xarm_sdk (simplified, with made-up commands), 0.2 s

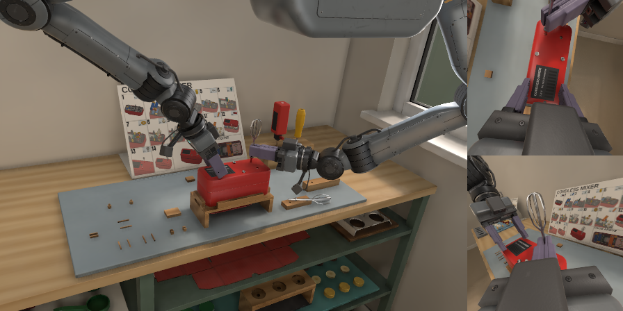R 246 0 185, 68 73 -3, 73 -68 0, 3. L 228 122 164, 2 -50 -87, -100 -5 0, 60. Base. Camera -599 491 642, 80 -41 -44, -42 -91 7
right.set_servo_cartesian([246.0, -0.1, 185.3, 171.6, -88.2, 55.6])
right.set_gripper_position(31)
left.set_servo_cartesian([227.7, 121.8, 164.1, -180.0, -29.8, -87.3])
left.set_gripper_position(541)
base.move(0.0, 0.0, 0.0)

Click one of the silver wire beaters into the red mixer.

right.set_servo_cartesian([246.3, -0.7, 179.6, 171.7, -88.2, 55.5])
right.set_gripper_position(1)
left.set_servo_cartesian([227.8, 120.2, 162.5, -179.9, -29.9, -87.4])
base.move(-0.1, 0.1, 0.0)
